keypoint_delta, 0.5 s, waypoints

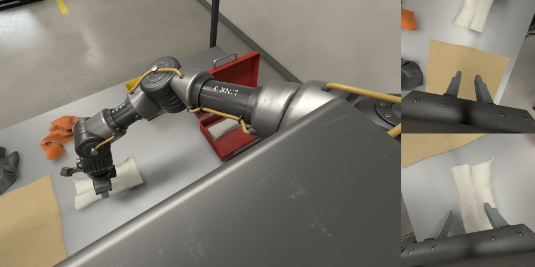R -353 671 157, -32 94 -14, -42 -1 91, 71. L -591 568 31, 11 99 8, 51 1 -86, 31. Base. Head -31 61. Camera 741, 0 87 48, 100 0 0

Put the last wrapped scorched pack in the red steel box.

R498510499 L500500500 B500500500
